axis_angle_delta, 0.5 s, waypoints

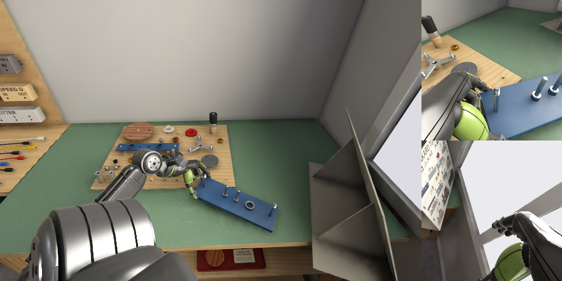R 405 -208 383, 0 0 -100, 98 18 0, 96, tips 15 -12 123, 21 106 124, 4 106 125, -13 107 122, -28 104 102. L 333 447 39, 22 -45 -87, -90 -44 0, 57, tips 14 0 125, 14 -97 125, 6 -45 63, -10 -43 56, -22 -41 51. Base. Head 52 38. Camera 76 70 594, 48 62 -62, 79 -62 0

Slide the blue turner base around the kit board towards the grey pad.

right position: 0.0 -0.1 0.0; thumb: 0.0 0.0 0.0
left position: -4.0 -0.2 0.5; rotation: 0.01 -0.03 1.00 7.6; gripper: 4.2; thumb: 0.3 -4.6 -0.6; index: 0.5 5.4 -0.7; middle: 0.0 0.0 0.0; ring: 0.0 0.1 0.0; little: 0.0 0.0 0.0
base: 0.0 0.0 0.0
head: -0.1 0.0
